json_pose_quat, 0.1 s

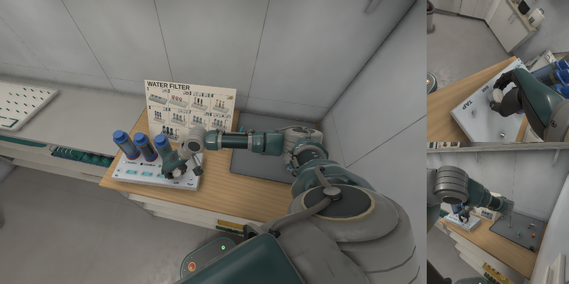R 438 -27 81, 1 -1 -100, 21 98 0, 30, tips 15 25 124, 24 68 125, 6 70 125, -10 40 59, -21 39 54. Base. Head -27 56. Camera 117 -36 737, 50 -25 -83, -45 -89 0
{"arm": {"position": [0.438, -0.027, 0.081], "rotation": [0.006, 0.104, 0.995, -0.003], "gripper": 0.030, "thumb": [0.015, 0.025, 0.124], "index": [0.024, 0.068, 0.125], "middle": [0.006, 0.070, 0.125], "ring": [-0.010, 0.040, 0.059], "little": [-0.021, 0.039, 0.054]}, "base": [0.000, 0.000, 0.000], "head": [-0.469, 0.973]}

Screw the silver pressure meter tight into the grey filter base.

{"arm": {"position": [0.439, -0.026, 0.081], "rotation": [0.005, 0.193, 0.981, -0.001], "gripper": 0.015, "thumb": [0.018, 0.056, 0.112], "index": [0.021, 0.052, 0.120], "middle": [0.006, 0.053, 0.119], "ring": [-0.010, 0.041, 0.058], "little": [-0.021, 0.040, 0.052]}, "head": [-0.468, 0.972]}
